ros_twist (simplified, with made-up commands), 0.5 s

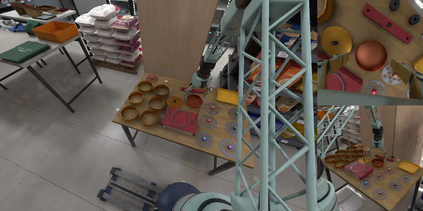R 814 168 77, -1 0 -100, 52 -86 -1, 161. Base. Camera 52 235 854, 58 21 -79, 34 -94 0

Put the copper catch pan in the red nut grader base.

twist: {linear: {x: 0.005, y: -0.004, z: -0.027}, angular: {x: 0.00, y: 0.01, z: 0.02}}
gripper: {position: 0.161}
cmd_vel: {linear: {x: 0.000, y: 0.000}, angular: {z: 0.000}}
